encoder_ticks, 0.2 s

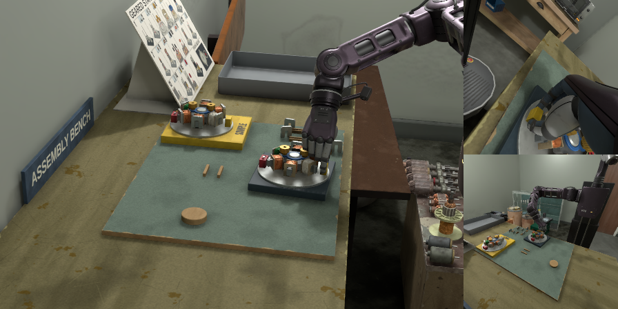R joints 99 81 -122 109 125 -55 -80, 357 -274 53, -1 2 -100, 3 100 2, 8, tips 13 26 104, 13 54 105, 6 38 53, -9 36 47, -18 35 42. Torso joints 674. Base. Camera 245 1136 734, 19 -88 -43, -97 -22 3
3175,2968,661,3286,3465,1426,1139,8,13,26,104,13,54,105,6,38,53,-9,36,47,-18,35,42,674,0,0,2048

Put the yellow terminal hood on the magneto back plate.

3174,2968,661,3285,3465,1427,1138,12,13,23,104,13,57,105,6,38,53,-9,36,47,-18,35,43,674,0,0,2048
